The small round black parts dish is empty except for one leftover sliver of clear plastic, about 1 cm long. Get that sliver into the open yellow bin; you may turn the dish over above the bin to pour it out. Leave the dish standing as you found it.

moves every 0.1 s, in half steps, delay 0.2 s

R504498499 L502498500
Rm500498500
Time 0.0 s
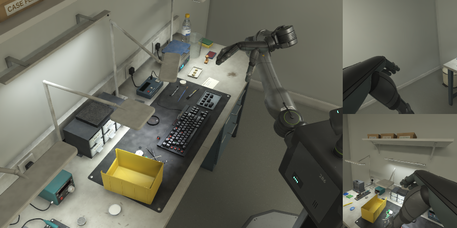C543 R570694528453578459412461527114t518487647i525624648m505625649r485625645l467623622e614715611 L610729330459591493550529581114t518513647i525376648m505376649r485375645l467377622e727685327

Ri497500500m500477498r500488501l500497501
Ri495500500m500448482r500451492l502474508
Ri494500499m502436454r502430465l507437495
Rm503455450r503442437l509429462
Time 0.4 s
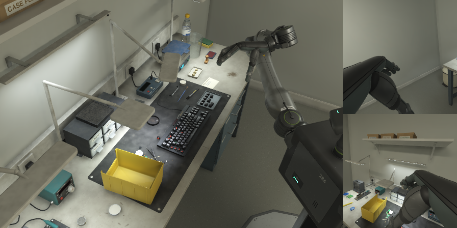C543 R570694528453578459412461527112t518487647i523624648m505609648r485617646l467620624e615714611 L610729330459591493550529581114t518513647i525376648m505376649r485375645l467377622e727685327

Ri498502499m502481465r503474445l506455446
Rl501488458
Rm500498492l500500484
Rm500500494r500500498
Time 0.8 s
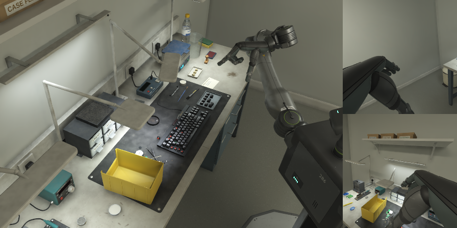C543 R570694528453578459412461527081t518487647i518620649m507552595r488548583l475545583e615714611 L610729330459591493550529581114t518513647i525376648m505376649r485375645l467377622e727685327

R502496500l501500498e496498499 L504496501
R502486502e496488499 L504488501e500490498
R504474501l501500498e498476498 L504474501e500478498
R504460499l500501498e502462500 L502460500e500462498
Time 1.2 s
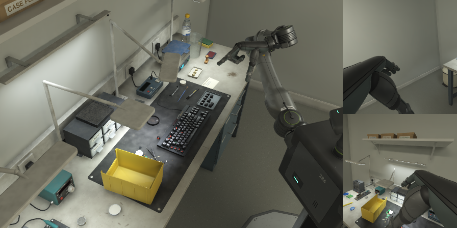C543 R570694528453578459412461527082t518487647i518621649m507552588r488548579l475545574e614714611 L610729330459591493550529581114t518513647i525376648m505376649r485375645l467377622e727685327

R504448499e511450502 L502448500e500450502
R502436500e542440507 L502438500e501442508
R502432500e572432508 L504434499e503440508
R504434499e578428507 L504436499e503442506
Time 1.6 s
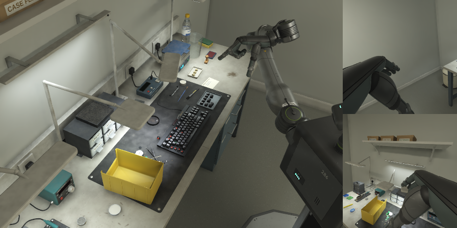C543 R570688528453578459412461527082t518487647i518621649m507552588r488548579l475546572e615708611 L610723330459591493550529581114t518513647i525376648m505376649r485375645l467377622e728679327

R506440499e518442501 L504442499e500446502
R504440497e536436500 L502444500e500444502
R499446496e467456498 L500448500e500448500
R500444500e494450501 L500446500e500448500
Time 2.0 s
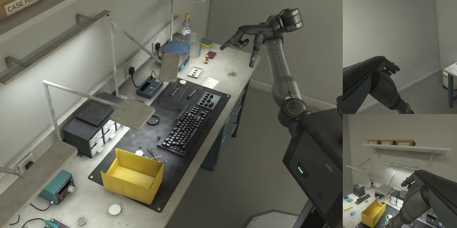C543 R570675528453578459412461527082t518487647i518621649m507552588r488548579l474546571e626696613 L611710330459591493550529581114t518513647i525376648m505376649r485375645l467377622e728669328

R504446497e459458499 L502446502e500448498
R502444500e490448500 L502444500e500446500
R506442497e484450499 L504444499e500446500
R504442499e502446500 L504444499e500446500
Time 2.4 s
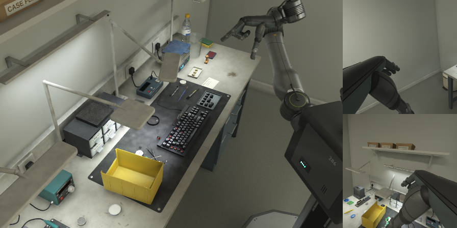C543 R570666528453578458412461527082t518487647i518621649m507552588r488548579l474546571e624687613 L610701330459591493550529581114t518513647i525376648m505376649r485375645l467377622e728659328

R504442499e510444500 L504444499e500446500
R504442499e494448499 L504444501e500446500
R504448499e448458495 L502450502e499450496
R504460499e429464490 L502460502e496456490
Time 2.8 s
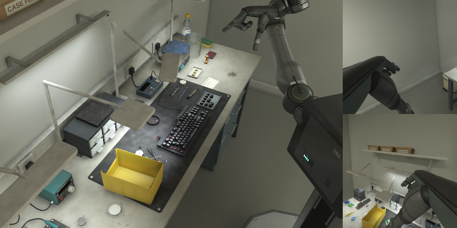C543 R570656528453578458412461527082t518487647i518621649m507552588r488548579l474546571e623677612 L610691330459591493550529581114t518513647i525376648m505376649r485375645l467377622e728649328

R500474498e450476492 L500476500e497472492
hold
hold
hold
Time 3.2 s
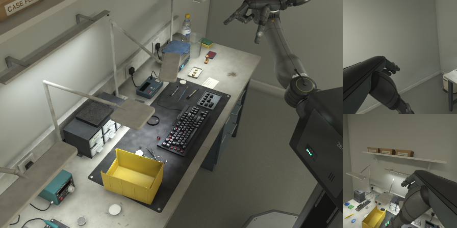C543 R569649528453578459412461527082t518487647i518621649m507552588r488548579l474546571e614670611 L610684330459591493550529581114t518513647i525376648m505376649r485375645l467377622e727641327

hold
hold
hold
hold
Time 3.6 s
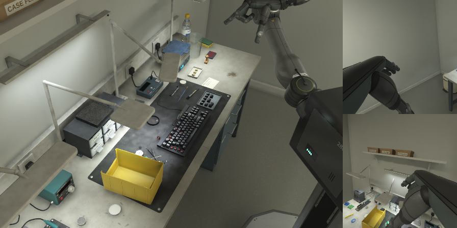C543 R570649528453578459412461527082t518487647i518621649m507552588r488548579l474546571e614670611 L611684330459591493550529581114t518513647i525376648m505376649r485375645l467377622e727640327

hold
hold
hold
hold
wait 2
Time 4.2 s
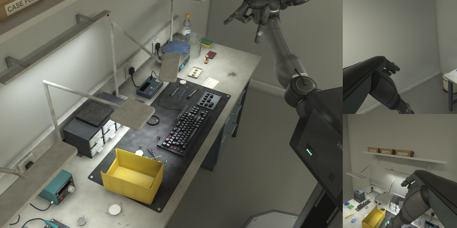C543 R570649528453578459412461527082t518487647i518621649m507552588r488548579l474546571e614670611 L610684330459591493550529581114t518513647i525376648m505376649r485375645l467377622e727640327

hold
hold
hold
hold
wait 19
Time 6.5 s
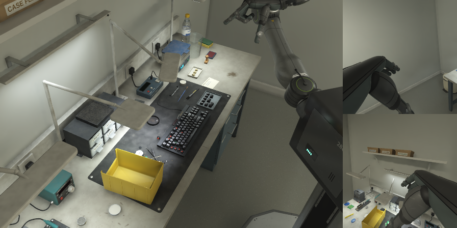C543 R570649528453578459412461527082t518487647i518621649m507552588r488548579l474546571e614670611 L610684330459591493550529581114t518513647i525376648m505376649r485375645l467377622e727640327

hold
hold
hold
hold
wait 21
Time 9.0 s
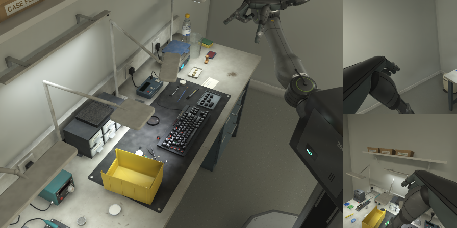C543 R570649528453578459412461527082t518487647i518621649m507552588r488548579l474546571e614670611 L610684330459591493550529581114t518513647i525376648m505376649r485375645l467377622e727640327

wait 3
R496514501501504496500t500506501i500497500e514498502
R488534502502508489500t500509501i500493500e506498501
R479556506505514481500t500511501i500491500
R471574509506518475500t500505500i500493499e493500497
R466586512505520471500t500504500i500499500e468506493 L502498500
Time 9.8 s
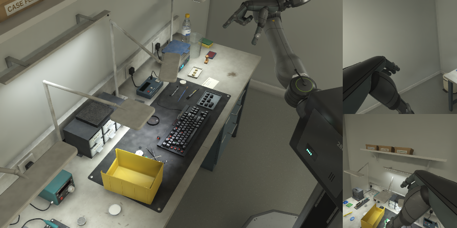C543 R569652528454579460411464529074t518493648i518616650m507552588r488548579l474546571e615669612 L610684330459591493550529581114t518513647i525376648m505376649r485375645l467377622e727640327

R466594514504522467500t500501500i500499500e475506496
R462602517506522464500t500506501i500494501m500500499r500500499l501500498e496500499
R465608520506524462500t500502500i500499500m501500500r500500501l500500499e504496499
R467608522506524464500t500503500i500498500m501500500r500500499e498500498
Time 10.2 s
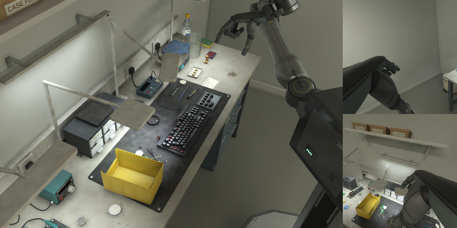C543 R562669530467589468410481540064t518500648i518610650m507552588r488548579l474546571e612670611 L610684330459591493550529581114t518513647i525376648m505376649r485375645l467377622e727640327

R468606524507524468500t500497499i500503499m500500501r500500501e491502497
R466604524507522470500t500499500i500501500e491506497
R468604526506520475500e489502498
R470602526506520477500e496504499
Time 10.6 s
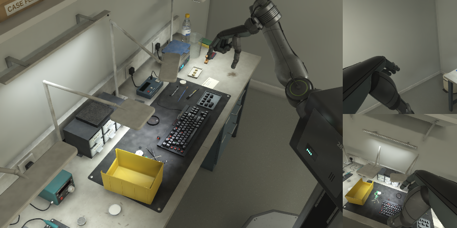C543 R556689534483595474415499552061t518501648i518609649m508552588r488548579l474546570e611670611 L610684330459591493550529581114t518513647i525376648m505376649r485375645l467377622e728640327

R472600527507520483500e490508500
R475598529505518485500e492504499
R475600531506518487500e492508499
R473604533506516489500e494506499
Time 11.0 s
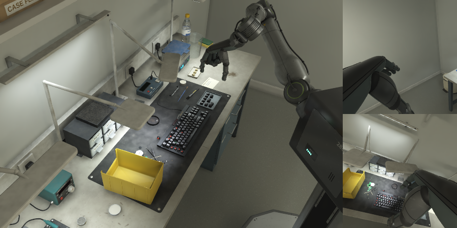C543 R550708539494598479422509562061t518501648i518609650m507552589r488548579l474546571e609671610 L610684330459591493550529581114t518513647i525376648m505376649r485375645l467377622e728640327

R476604535507516491500e496502499
R478604534505514495500e494504499
R480602536504514497500
R478604538504514501500
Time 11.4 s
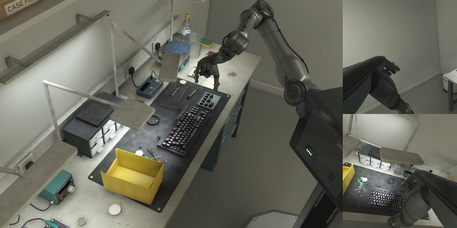C543 R546725544500598481429513569061t518501648i518609650m507552589r488548579l474546571e607673610 L610684330459591493550529581114t518513647i525376648m505376649r485375645l467377622e728640327

R477610541503514504500
R475614543501514508500
R472616548500516512500
R468614550499516518500
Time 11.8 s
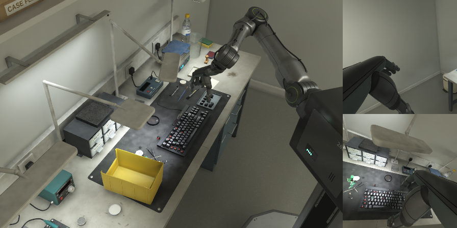C543 R542744550500599483435513575061t518501648i518609650m507552589r488548579l474546571e604682613 L610684330459591493550529581114t518513647i525376648m505376649r485375645l467377622e728640327

R464612551498518523500
R457606554497520529500
R447600558494522534500
R438588562492526536500
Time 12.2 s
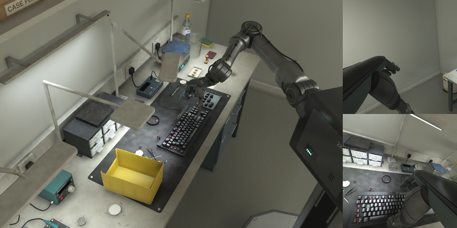C543 R535765559490598482442508581061t518501648i518609650m507552589r488548579l474546571e604703617 L610684331459591493550529581114t518513647i525376648m505376649r485375645l467377622e728641327

R430580563492526538500
R424572562492528538500
R418570563494530538500
R413572558494530534500
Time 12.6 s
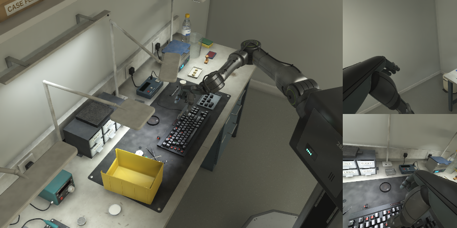C543 R521783570465592481455502589061t518501648i518609650m507552589r488548579l474546571e611729619 L610684331459591493550529581114t518513647i525376648m505376649r485375645l467377622e728640327

R412574552493530530500
R416576541494526523500
R422576532495522519500
R438570519496516513500
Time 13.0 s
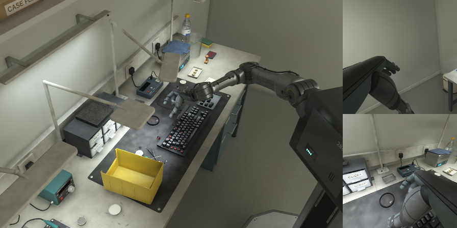C543 R505796581446583484471499596061t518501648i518609650m507552589r488548579l474546571e614756612 L610684331459591493550529581114t518513647i525376648m505376649r485375645l467377622e727640327

R453558510497510509500
R468542506499506506500
R480528503501504504500
R490514500
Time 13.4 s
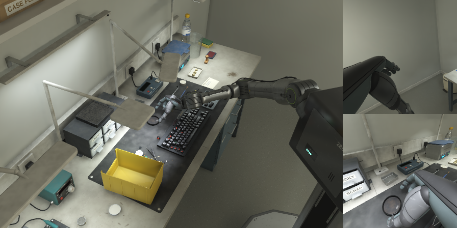C543 R495808585440579487479501598061t518501648i518609650m507552589r488548579l474546571e611774601 L610684331459591493550529581114t518513647i525376648m505376649r485375645l467377622e728640327

R496504499
hold
hold
hold
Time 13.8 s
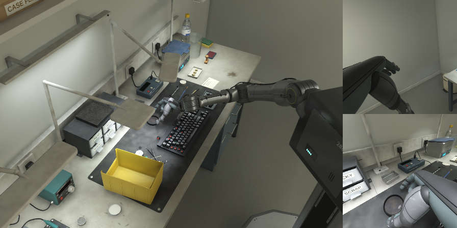C543 R492812585439578488481500598061t518501648i518609650m507552589r488548579l474546571e610778597 L610684331459591493550529581114t518513647i525376648m505376649r485375645l467377622e728640327

hold
hold
R502494500
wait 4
R500500500
R496502499
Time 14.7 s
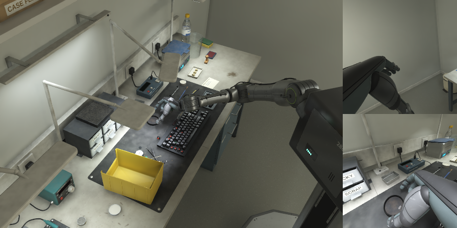C543 R492811585439578488481500598061t518501648i518609650m507552589r488548579l474546571e609778597 L610684331459591493550529581114t518513647i525376648m505376649r485375645l467377622e728640327

R493504497
R491506495
R491506497
R491506497
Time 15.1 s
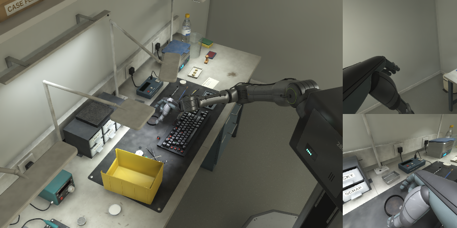C543 R491812585439578488481500598061t518501648i518609650m507552589r488548579l474546571e609779596 L610684331459591493550529581114t518513647i525376648m505376649r485375645l467377622e728640327

R493506497
R493508497
R495508497
R496508499
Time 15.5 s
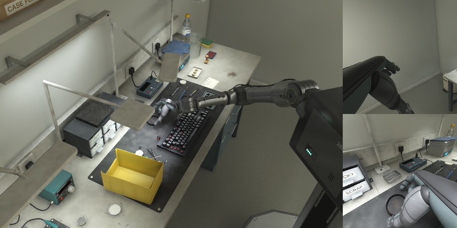C543 R489814584439578488481500598061t518501648i518609650m507552589r488548579l474546571e608780594 L610684330459591493550529581114t518513647i525376648m505376649r485375645l467377622e728640327

R496510499
R498510498
R500510498
R502510500
